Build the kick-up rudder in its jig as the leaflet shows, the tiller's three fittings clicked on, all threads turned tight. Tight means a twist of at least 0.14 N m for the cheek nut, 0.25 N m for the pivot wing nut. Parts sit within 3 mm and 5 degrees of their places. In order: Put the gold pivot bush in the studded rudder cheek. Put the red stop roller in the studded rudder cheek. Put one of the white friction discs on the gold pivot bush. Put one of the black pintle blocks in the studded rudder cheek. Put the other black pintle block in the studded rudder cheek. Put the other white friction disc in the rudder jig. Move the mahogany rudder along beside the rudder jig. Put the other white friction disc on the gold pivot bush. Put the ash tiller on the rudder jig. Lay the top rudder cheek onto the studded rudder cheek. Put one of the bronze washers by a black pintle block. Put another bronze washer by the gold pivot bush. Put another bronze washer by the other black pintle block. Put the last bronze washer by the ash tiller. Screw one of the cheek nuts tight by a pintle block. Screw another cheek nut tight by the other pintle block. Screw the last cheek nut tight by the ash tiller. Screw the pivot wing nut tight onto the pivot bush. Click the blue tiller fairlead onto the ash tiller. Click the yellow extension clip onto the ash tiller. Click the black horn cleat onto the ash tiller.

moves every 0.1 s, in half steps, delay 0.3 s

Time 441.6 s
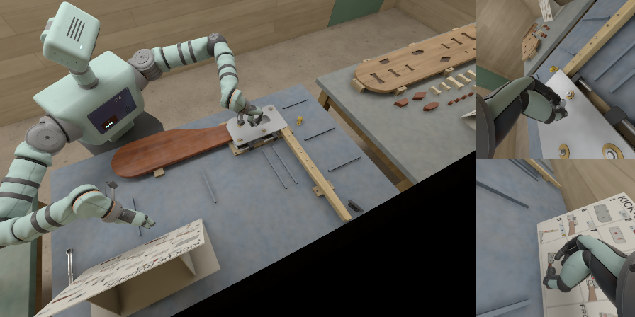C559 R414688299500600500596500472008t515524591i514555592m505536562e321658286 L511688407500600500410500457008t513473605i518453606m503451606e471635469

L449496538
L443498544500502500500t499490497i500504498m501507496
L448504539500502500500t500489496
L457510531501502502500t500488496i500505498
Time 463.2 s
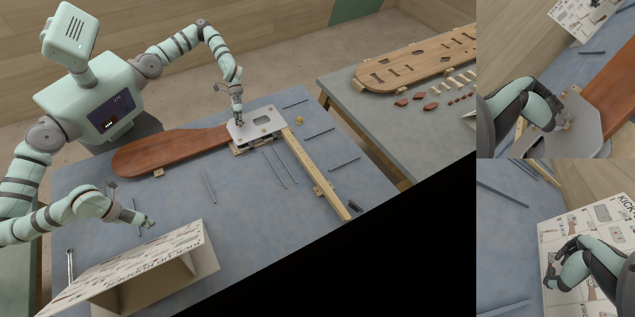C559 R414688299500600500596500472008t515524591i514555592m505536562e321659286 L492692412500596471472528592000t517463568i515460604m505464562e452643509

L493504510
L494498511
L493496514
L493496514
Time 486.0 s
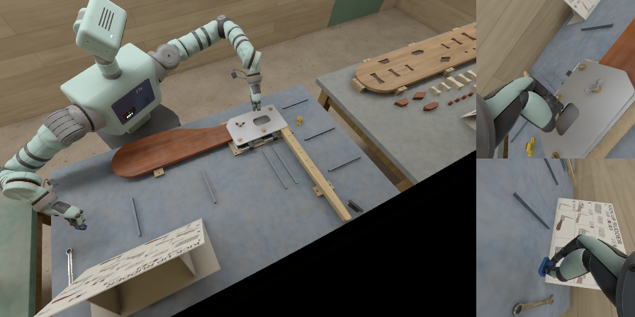C559 R365688303494591458599500487000t513530604i514545605m506538553e286682348 L519683429500600500473500596000t517463568i514460605m505464562e483641517

B524562499
B525564499
B526565499
B526566499
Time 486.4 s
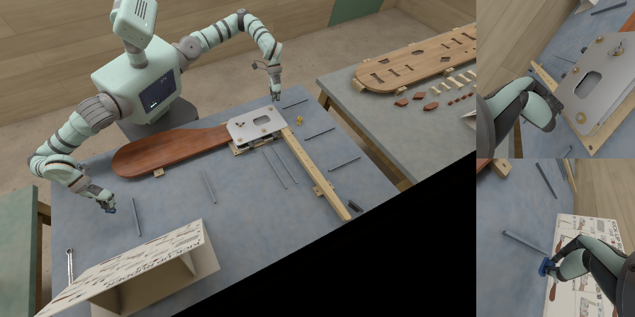C559 R386688316494591458599500486000t513530604i514545605m506538553e309682364 L540683442500600500473500596000t517463568i514460605m505464562e506641532

B526566499
B525565499
B525563499
B524561499
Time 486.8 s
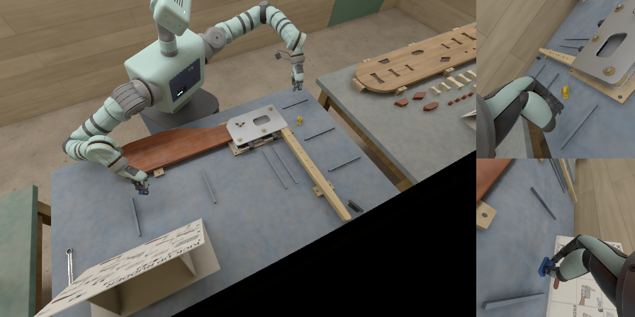C559 R412688333494591458599500486000t513530604i514545605m506538553e335682381 L567683459500600500474500596000t517463568i514460605m505464562e533641549

B523559499
B522556499
B520551499
B518547499
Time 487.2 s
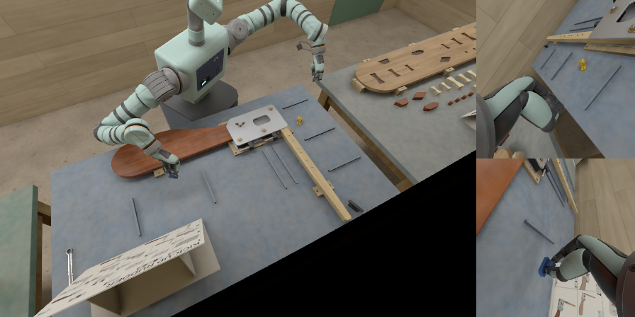C559 R437687349494591458599500486000t513530604i514545605m506538553e360682398 L592684474500600500474500597000t517463568i514460605m505464562e558641564

B517542499
B515537499
B512531499
B509525500
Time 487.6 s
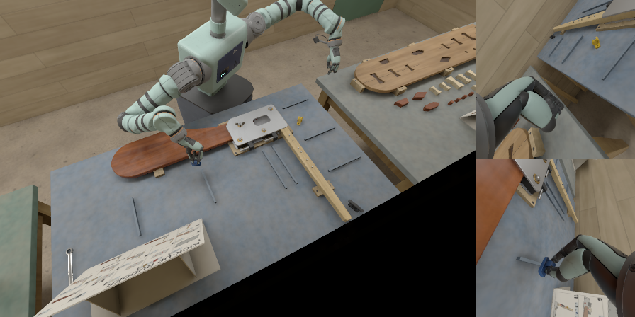C559 R456687362493591458599500485000t513530604i514545605m506538553e378682410 L611684486500600500474500597000t517463568i514460605m505464562e578641576

B507518500
B505512500
hold
hold
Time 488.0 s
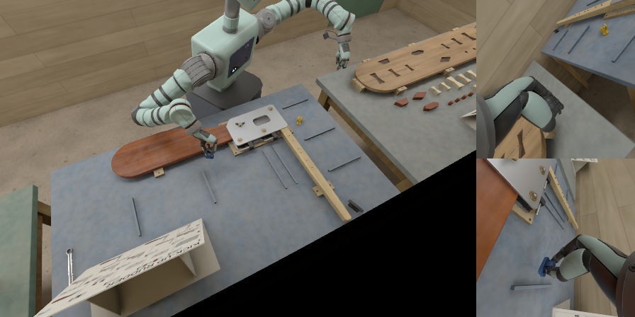C559 R466687369493590458599500485000t513530604i514545605m506538553e389682417 L621684493500600500474500597000t517463568i514460605m505464562e588641583

hold
hold
hold
Rt503512496
